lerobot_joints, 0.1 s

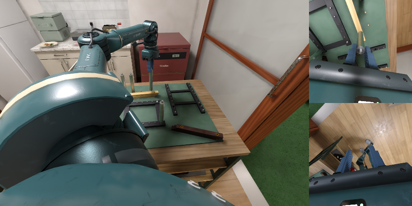R joints 143 73 -127 106 -73 99 -104, 388 -391 322, 0 1 -100, -73 -68 0, 46. L joints 101 77 -101 59 -88 91 104, 414 641 214, 0 0 -100, 85 53 0, 22. Torso joints 465. Base. Head 57 43. Camera 74 70 559, 40 62 -68, 84 -54 0
{"right_j1.pos": 142.5, "right_j2.pos": 73.5, "right_j3.pos": -127.3, "right_j4.pos": 106.3, "right_j5.pos": -72.8, "right_j6.pos": 99.4, "right_j7.pos": -103.6, "right_grip.pos": 41, "left_j1.pos": 101.4, "left_j2.pos": 77.3, "left_j3.pos": -100.9, "left_j4.pos": 59.4, "left_j5.pos": -88.2, "left_j6.pos": 91.5, "left_j7.pos": 104.1, "left_grip.pos": 20, "t1.pos": 465.2, "forward.pos": 0.0, "left.pos": 0.0, "turn_left.pos": 0.0, "pan.pos": 57.2, "tilt.pos": 42.9}

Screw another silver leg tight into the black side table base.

{"right_j1.pos": 142.5, "right_j2.pos": 73.5, "right_j3.pos": -127.3, "right_j4.pos": 106.3, "right_j5.pos": -72.8, "right_j6.pos": 99.4, "right_j7.pos": -103.6, "right_grip.pos": 41, "left_j1.pos": 101.6, "left_j2.pos": 81.9, "left_j3.pos": -99.7, "left_j4.pos": 75.4, "left_j5.pos": -88.7, "left_j6.pos": 92.6, "left_j7.pos": 136.6, "left_grip.pos": 0, "t1.pos": 465.3, "forward.pos": 0.0, "left.pos": -0.1, "turn_left.pos": 0.0, "pan.pos": 57.1, "tilt.pos": 42.9}
